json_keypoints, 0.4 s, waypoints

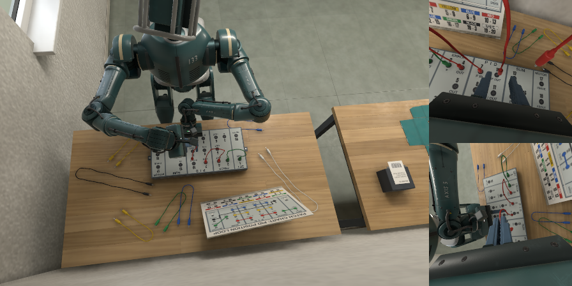R 457 14 350, -21 40 -89, 98 5 -21, 3. L 415 21 156, 64 0 -76, 0 -100 -1, 38. Base. Camera 782 43 1243, -33 8 -94, 11 99 4
{"right": {"points": [481.7, -33.6, 457.0, 445.5, 13.8, 352.2, 468.2, 14.9, 347.5]}, "left": {"points": [337.9, 20.1, 248.1, 415.2, -8.6, 156.2, 415.4, 49.7, 156.7]}, "base": [0.0, 0.0, 0.000]}

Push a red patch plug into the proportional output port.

{"right": {"points": [481.9, -33.8, 457.2, 444.2, 13.5, 352.7, 469.8, 14.7, 347.3]}, "left": {"points": [337.9, 20.1, 248.2, 415.2, -8.5, 156.2, 415.4, 49.8, 156.7]}, "base": [0.0, 0.2, 0.000]}
